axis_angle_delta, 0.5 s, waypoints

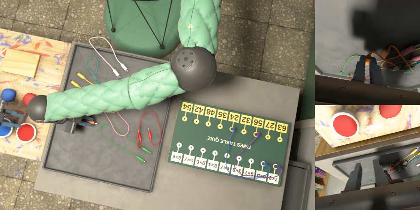R 727 -409 112, 12 52 -85, -98 22 0, 26. L 726 -176 47, 13 51 -85, -97 24 0, 11. Base. Camera 801 86 1137, -13 0 -99, 0 100 0

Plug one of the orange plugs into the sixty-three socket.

right position: -0.8 5.2 0.1; rotation: -0.43 -0.90 -0.05 0.1
left position: 1.0 2.1 3.4; rotation: -0.93 0.29 -0.22 28.4; gripper: 0.0
base: 0.0 0.0 0.0
